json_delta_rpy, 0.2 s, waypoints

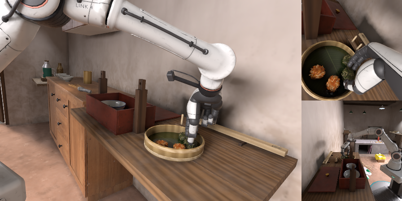R 569 -437 59, -5 4 -100, 96 27 -3, 46, tips 21 33 177, 34 100 178, 9 100 178, -14 57 94, -30 55 85. Base. Camera -16 -585 307, 85 47 -22, 50 -86 8

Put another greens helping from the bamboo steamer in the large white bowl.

{"arm": {"position": {"x": 0.9, "y": 0.1, "z": -18.2}, "rotation": {"roll": 0.1, "pitch": -0.5, "yaw": 0.0}, "thumb": {"thumb_x": 0.2, "thumb_y": -0.7, "thumb_z": 0.0}, "index": {"index_x": 0.0, "index_y": 0.7, "index_z": 0.0}, "middle": {"middle_x": 0.0, "middle_y": 0.7, "middle_z": 0.0}, "ring": {"ring_x": -0.1, "ring_y": 0.0, "ring_z": -0.1}, "little": {"little_x": 0.1, "little_y": 0.3, "little_z": -0.3}}, "base": {"forward": -0.1, "left": -0.1, "turn_left": 0.0}}
